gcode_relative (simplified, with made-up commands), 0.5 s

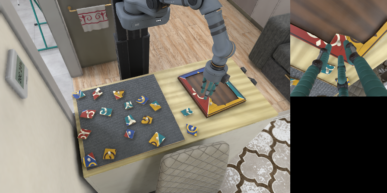R 626 216 68, 4 -2 -100, 15 99 -1, 37. Base. Camera 1136 -298 921, -56 19 -81, 31 95 0

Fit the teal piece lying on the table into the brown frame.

G91 G1 X32.5 Y-96.5 Z-5.2 A1.0 B1.7 C19.0 S43.7
